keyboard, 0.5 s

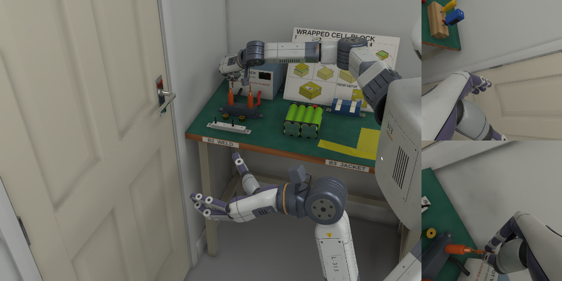R 31 897 1642, 10 82 56, -96 -6 27, 0, tips 15 36 125, 17 52 126, 6 44 70, -10 41 62, -21 39 56. L -22 626 734, -61 -8 79, 73 -44 52, 96, tips 15 12 123, 21 -106 124, 4 -106 125, -13 -107 122, -28 -104 102. Camera 1073, -3 59 81, 100 6 0

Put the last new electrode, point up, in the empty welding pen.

R> a6 f17 w27 q1 j1
